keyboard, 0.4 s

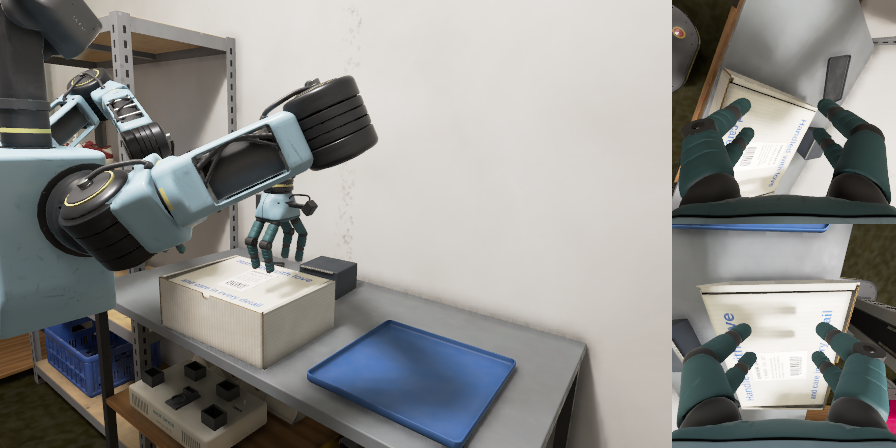R -106 248 821, 0 100 2, -57 2 -82, 66, tips 18 -42 131, 19 41 131, -19 41 131, -19 -41 131. L -326 222 903, 6 85 52, 10 -52 85, 69, tips 19 43 131, 19 -43 131, -19 -43 131, -19 42 131. Base. Camera 426, 1 21 98, 100 -3 0

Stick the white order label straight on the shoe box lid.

R> d51 r9 s33 z4 L> d1 s1
